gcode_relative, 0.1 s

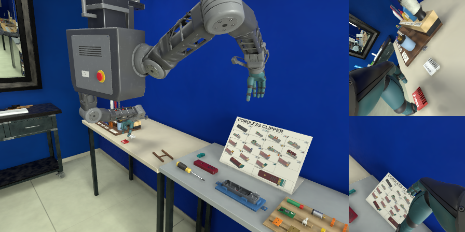R 392 -509 1340, 0 0 -100, 100 0 0, 96, tips 15 -12 123, 21 106 124, 4 106 125, -13 107 122. L 393 364 924, -32 6 -94, -18 -98 0, 38, tips 15 -11 125, 15 -83 126, 6 -43 74, -10 -40 66. Base. Camera -598 -779 1534, 78 55 -30, 59 -81 3

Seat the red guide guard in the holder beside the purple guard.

T2 G91 G1 X-0.8 Y-1.3 Z-4.0 A0.2 B0.4 C0.0 S37.8
